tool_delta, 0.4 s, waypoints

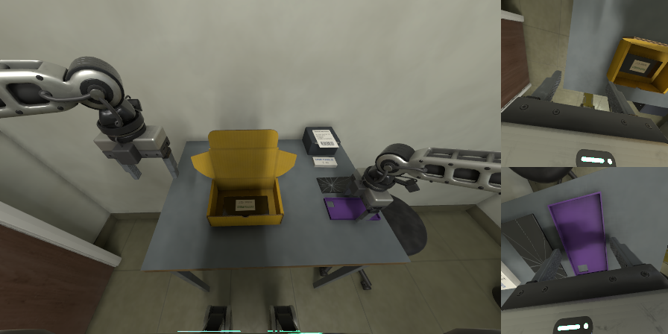R 334 485 271, -1 100 -1, 1 -1 -100, 90. L -231 312 261, 0 100 -1, 100 0 3, 83. Base. Head 0 48. Camera 1311, 0 74 67, 100 0 0

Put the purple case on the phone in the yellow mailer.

R500499516500500500501 L500499500 B499500500
